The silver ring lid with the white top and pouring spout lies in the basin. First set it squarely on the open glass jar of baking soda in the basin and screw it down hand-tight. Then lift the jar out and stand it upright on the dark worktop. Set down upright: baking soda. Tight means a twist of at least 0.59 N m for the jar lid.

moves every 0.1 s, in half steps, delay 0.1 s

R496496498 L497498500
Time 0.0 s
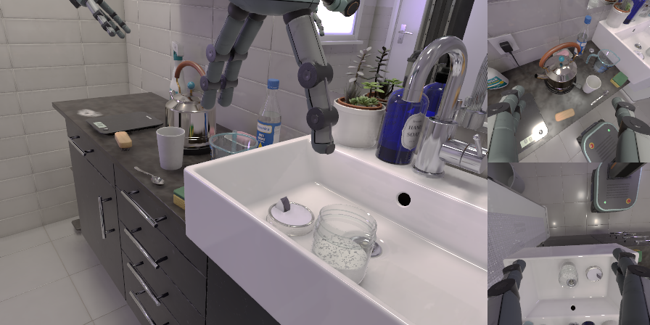C524 R501525333500600500436500577126t500425646i512574647m488574647e457427279 L412524504566575501510492401126t500575645i512426647m488426647e308494460

R499496498
R503498497500500497500
R512498495502498496500e495512497
R522496492502496493500e492522494
R531496489501496492500e488530492
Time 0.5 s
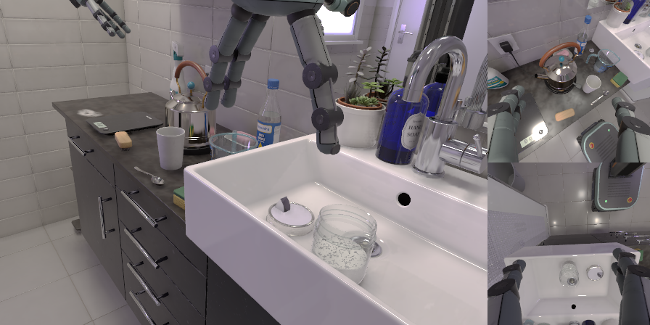C524 R503525333501600500436500577126t500425646i512574647m488574647e457428278 L412524504566575500510492401126t500575645i512426647m488426647e308494460

R538498486501496489500e486538493
R544500486502496487500e485546495
R547500483501494486500
R549504484499494487500
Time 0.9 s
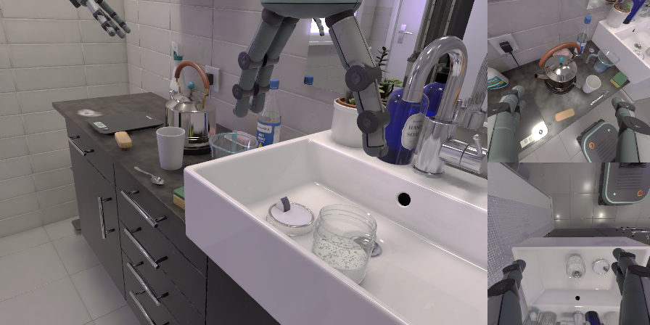C524 R512525330509600502434504575126t500425646i512574647m488574647e454436277 L412524504566575500510492401126t500575645i512426647m488426647e308494460

R551508485498494489500
R545516490498492489500
R540522494496492490500
R537526503496490493500
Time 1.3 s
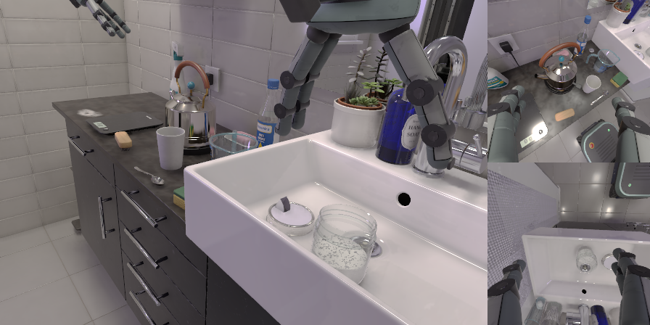C524 R523527327517599502430510571126t500425646i512574647m488574647e451451280 L412524504566575500510492401126t500575645i512426647m488426647e308494460

R530530516497488497500
R522536528497488500500
R515538542496486501500
R510538557495482504500
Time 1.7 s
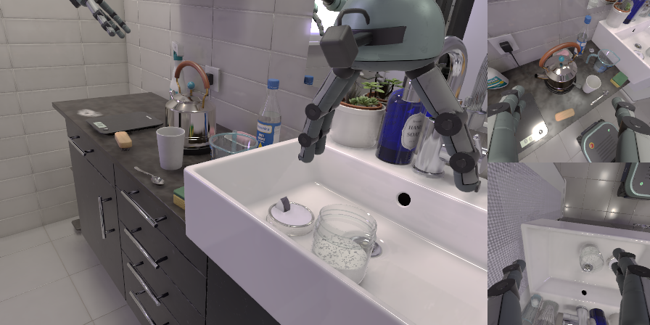C524 R530535330519598502425513565126t500425646i512574647m488574647e450468291 L412524504566575501510492401126t500575645i512426647m488426647e308494460

R504536571498480507500
R497528582498478510500
R494522593498476510500
R489516600498474510500
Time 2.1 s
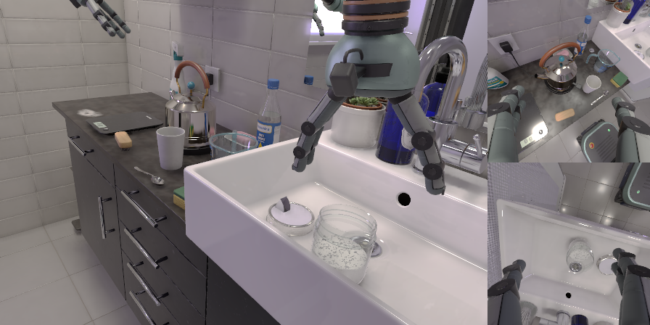C524 R532543345513599502415510552126t500425646i512574647m488574647e452480310 L412524504566575501510492401126t500575645i512426647m488426647e308494460

R484510601498474510500
R482502601498472510500
R482494595498472507500
R481488588498476507500
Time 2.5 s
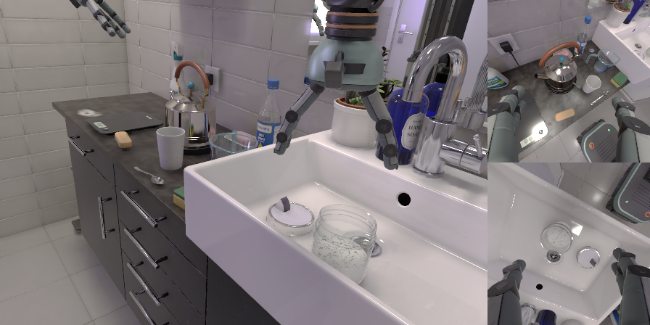C524 R529546367504600502406503534126t500425646i512574647m488574647e454483331 L412524504566575501510492401126t500575645i512426647m488426647e308494460

R480486578498478507500
R483486563500480506500
R486488552500484503500
R489488539500488503500
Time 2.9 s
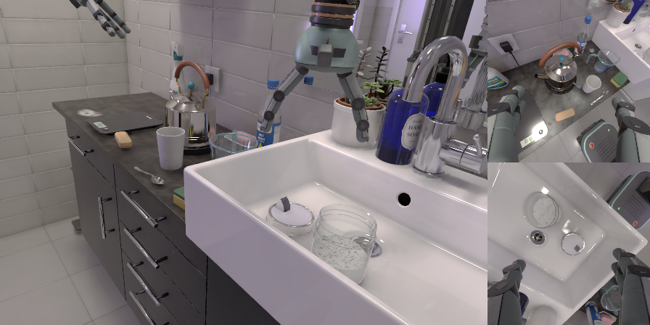C524 R525543385499600501401499517126t500425646i512574647m488574647e455482346 L412525504566575500510492401126t500575645i512426647m488426647e308494460

R491492521
R495496507500498500500
hold
R499496498
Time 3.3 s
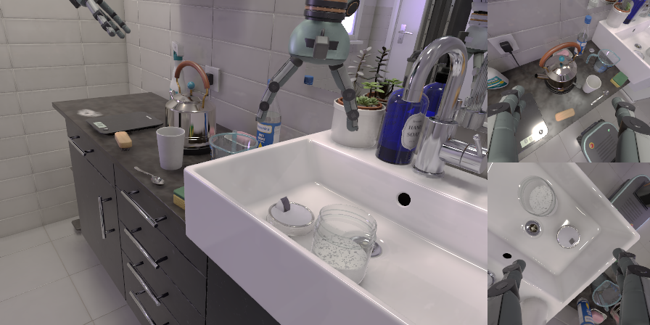C524 R524542391498600501401498511126t500425646i512574647m488574647e455481351 L412525504566575500510492401126t500575645i512426647m488426647e307494460

hold
hold
hold
hold
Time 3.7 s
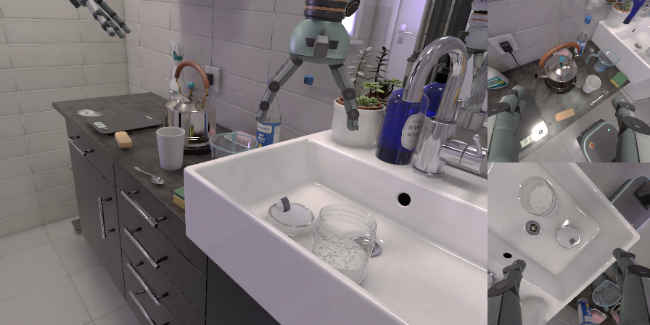C524 R524542391498600501401498511126t500425646i512574647m488574647e455481351 L412524504566575500510492401126t500575645i512426647m488426647e307494460

R496496495
hold
hold
hold
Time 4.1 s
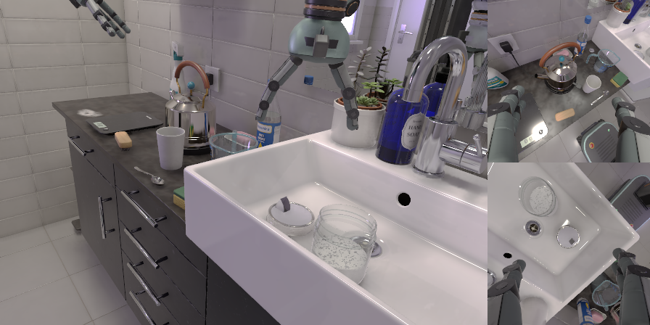C524 R523542391498600501401498511126t500425646i512574647m488574647e455481350 L412524504566575500510492401126t500575645i512426647m488426647e308494460

R499500498 L499500498
R499506498e504506505 L499508498e503510500
R497518500e503520503 L499520498e503522500
R497532500e501532504 L497532500e503536500
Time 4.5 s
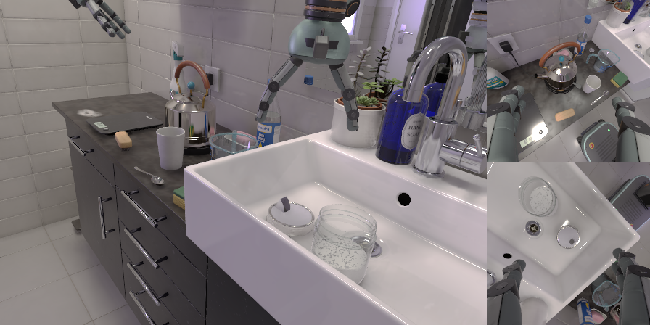C524 R523542390498600501401498511126t500425646i512574647m488574647e455482351 L412525504566575500510492401126t500575645i512426647m488426647e308495460

R499544498e501538504 L497542500e503542500
R499550498e502538506 L499550498e505544496
R499546498e501538504 L499548498e505544496
R499540498e503538503 L499540498e503542500
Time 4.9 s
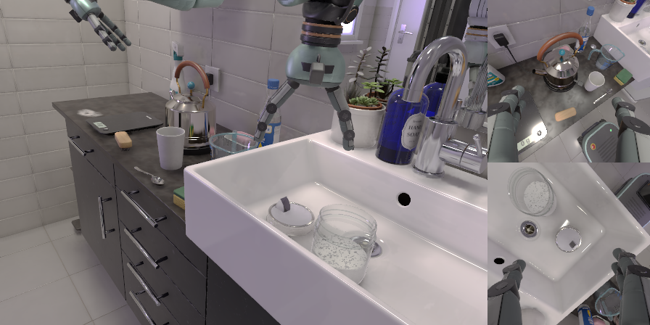C524 R523552390498600501401498511126t500425646i512574647m488574647e455490351 L412535504566575500510492401126t500575645i512426647m488426647e308503459

R499538498e503540503 L497538500e503542500
R497538500e503538503 L499538498e503542500
R497534500e503538503 L499534498e503540500
R499534498e503538503 L499534498e501540502
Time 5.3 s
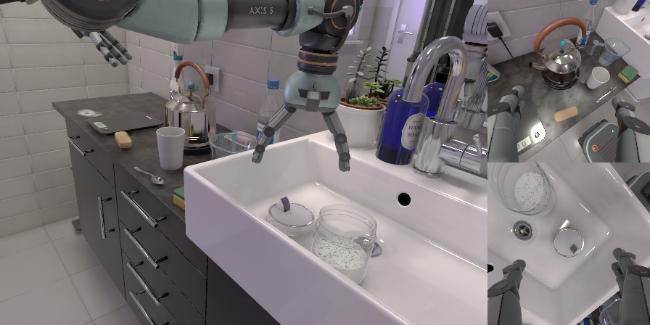C524 R523561391498600501401498511126t500425646i512574647m488574647e455499351 L412544504566575500510492401126t500575645i512426647m488426647e308512459

R497540497e503538503 L497540500e503542500
R497540497e503538503 L499540498e503542500
R499536498e503538503 L499536498e503540500
R499534498e503536503 L499534498e503540500
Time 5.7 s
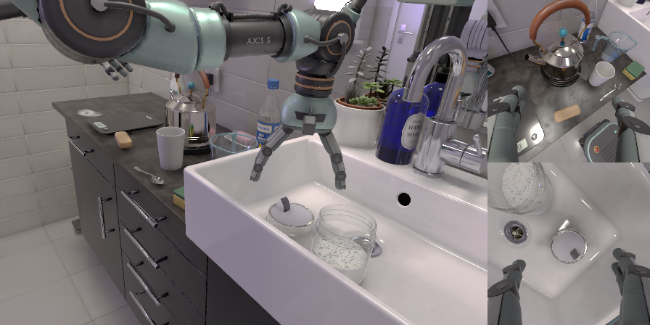C524 R523570390498600501401498511126t500425646i512574647m488574647e455508351 L412553504566575500510492401126t500575645i512426647m488426647e308521459

R499536498e503538503 L499538498e503540500
R499532498e503538503 L499532498e503540503
R499522498e501534502 L499522498e501534507
Re501516502
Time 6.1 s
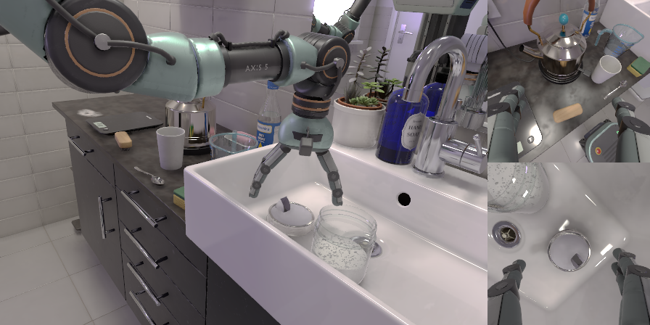C524 R523578390498600501401498511126t500425646i512574647m488574647e455517351 L412561504566575500510492401126t500575645i512426647m488426647e308530459

hold
hold
hold
hold
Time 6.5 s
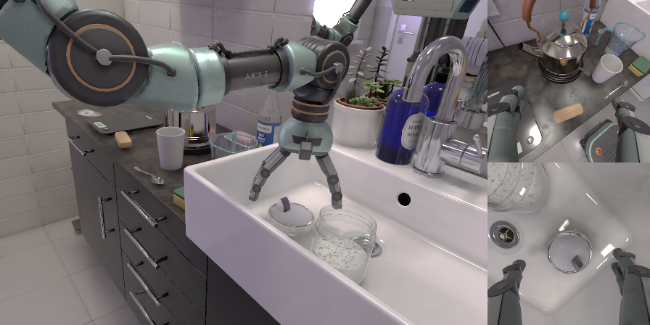C524 R523579390498600501401498511126t500425646i512574647m488574647e455519350 L412562504566575500510492401126t500575645i512426647m488426647e308532460

R497508500t500504500i500496500m500496500
R496518501t500505500i500495500m500495500
R494526500
R496530498t500504500i500496500m500496500
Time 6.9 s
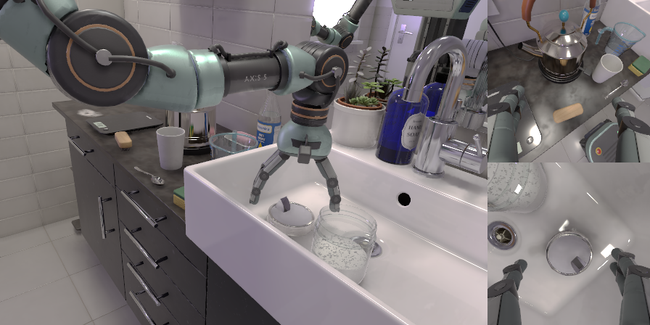C524 R523581391498600501401498511125t500428646i512570647m488570647e455519351 L412562504566575500510492401126t500575645i512426647m488426647e308532460

R496526498t500504500i500496500m500496500
R497522500i500496500m500496500
R497514500t500503500i500496500m500496500
R497508500t500503500i500496500m500496500
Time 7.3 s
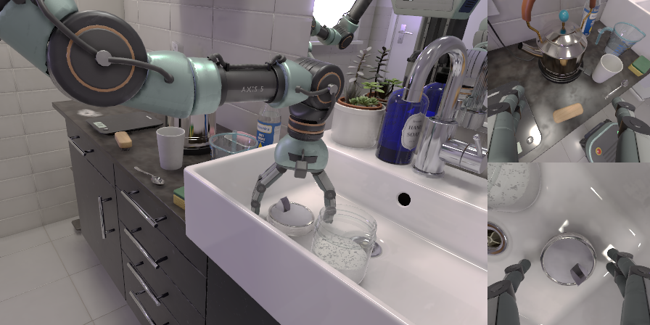C524 R523587390498600501401498511115t500433646i512565647m488565647e455519352 L412562504566575500510492401126t500575645i512426647m488426647e308532460

R499504498i500496500m500496500
Rt500503500i500496500m500496500
Rt500503500i500496500m500496500
Rt500503500i500496500m500496500
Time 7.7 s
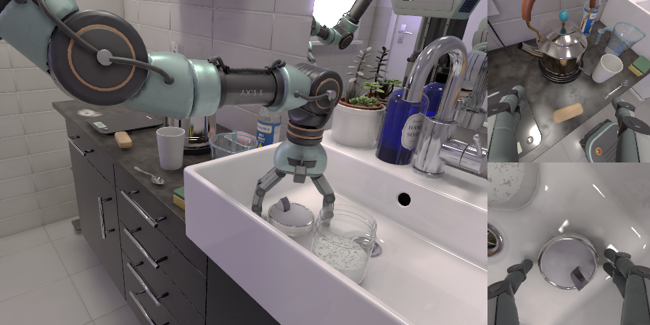C524 R523589391498600501401498511107t500437646i512560647m488560647e455519352 L412562504566575500510492401126t500575645i512426647m488426647e308532460

Rt500503500i500496500m500496500
Rt500503500i500496500m500496500
Rt500503500i500496500m500496500
Rt500503500i500496500m500496500
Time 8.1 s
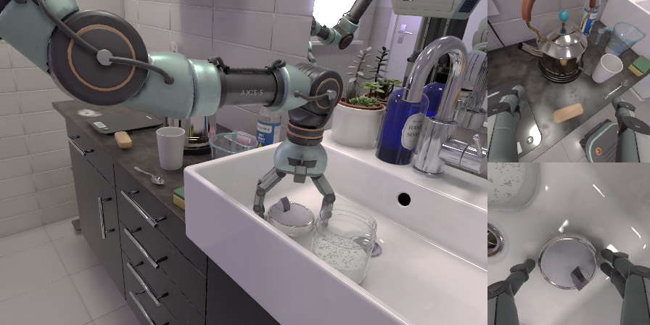C524 R523589391498600501401498511098t500440646i512556647m488556647e455519352 L412562504566575500510492401126t500575645i512426647m488426647e308532460

Rt500503500i500496500m500496500
Rt500504500i500496500m500496500
Ri500496500m500496500
Rt500504500i500496500m500496500
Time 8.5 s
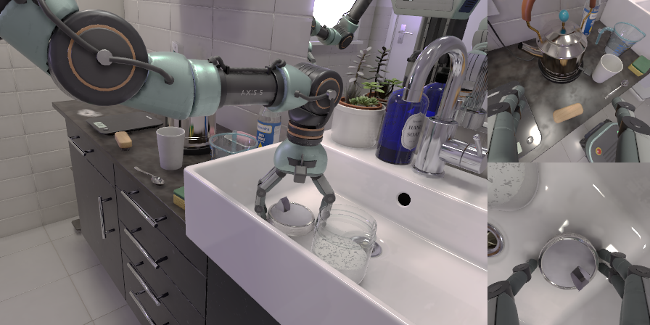C524 R523589391498600501401498511090t500444646i512551647m488551647e455519352 L412562504566575500510492401126t500575645i512426647m488426647e308532460

Rt500504500i500496500m500496500
Ri500496500m500496500
Rt500499500i500501500m500501500
Rt500511500i500492500m500492500
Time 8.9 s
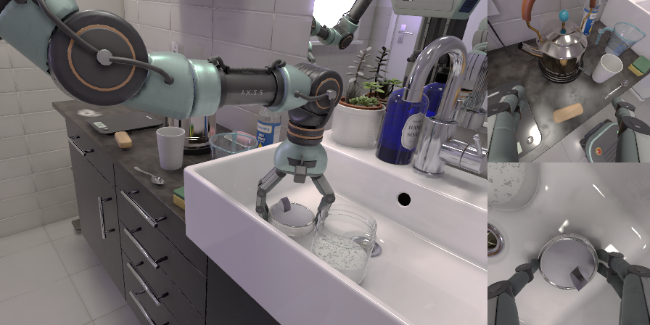C524 R523589391498600501401498511084t500447646i512548647m488548647e455519352 L412562504566575500510492401126t500575645i512426647m488426647e308532460

Rt500525498i500483499m500483499
Rt500534495i500474497m500474497
hold
Rt500534494i500472496m500472496
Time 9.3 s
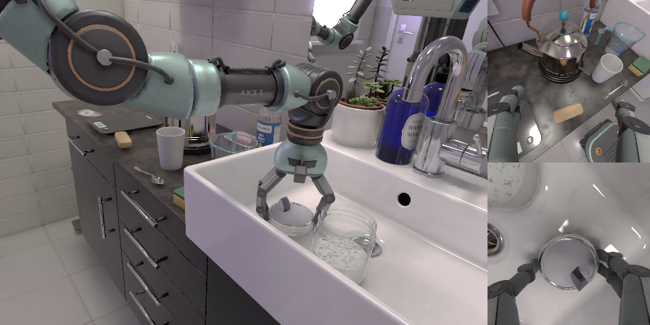C524 R523589391498600501401498511080t500450646i512547647m488547647e455519352 L412562504566575500510492401126t500575645i512426647m488426647e308532460

hold
hold
R499484498
R499466498
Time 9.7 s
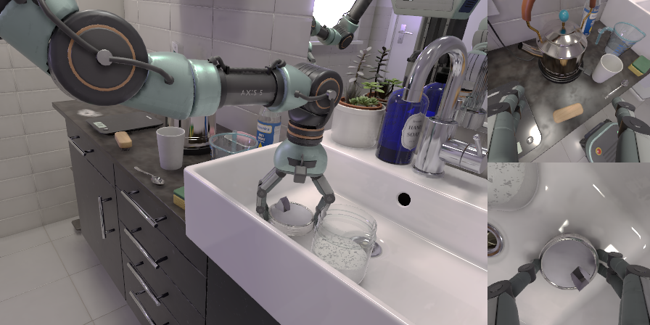C524 R523589391498600501401498511080t500450645i512547647m488547647e455519352 L412562504566575500510492401126t500575645i512426647m488426647e308532460

R500448497
R502436496
R508418491
R515410481
